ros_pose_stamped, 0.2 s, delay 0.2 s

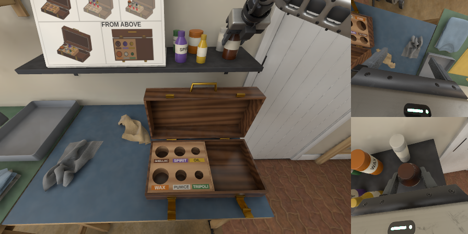R 680 -214 401, 67 2 -74, 3 -100 0, 55. L 292 386 382, 0 0 -100, -3 100 0, 110. Base. Head 0 45. Camera 121 0 560, 71 0 -71, 0 -100 0
right_pose: {position: {x: 0.6801, y: -0.2142, z: 0.4007}, orientation: {x: -0.933, y: -0.016, z: -0.359, w: 0.006}}
right_gripper: {position: 0.0552}
left_pose: {position: {x: 0.2919, y: 0.3855, z: 0.3822}, orientation: {x: -0.013, y: 1.000, z: -0.002, w: 0.000}}
left_gripper: {position: 0.1100}
base: {forward: 0.0000, left: 0.0000, turn_left: 0.000}
head: {pan: 0.001, tilt: 0.787}

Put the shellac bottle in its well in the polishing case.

right_pose: {position: {x: 0.6801, y: -0.2143, z: 0.4027}, orientation: {x: -0.933, y: -0.016, z: -0.359, w: 0.006}}
right_gripper: {position: 0.0480}
base: {forward: -0.0001, left: 0.0000, turn_left: 0.000}
head: {pan: 0.001, tilt: 0.785}
